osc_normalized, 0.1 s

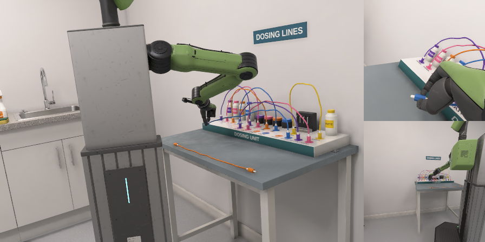R 396 -398 892, 28 -3 -96, 75 -62 23, 3, tips 16 34 124, 16 58 125, 7 45 63, -10 43 56. Base. Camera -1143 -101 1220, 98 -10 -19, -12 -99 -9

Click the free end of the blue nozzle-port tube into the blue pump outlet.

[-0.016, -0.005, 0.020, -0.093, 0.050, -0.002, 0.99, 0.001, -0.018, 0.006, -0.004, 0.018, 0.010, 0.000, 0.000, 0.000, 0.000, 0.000, 0.000, 0.000, 0.000, 0.000]
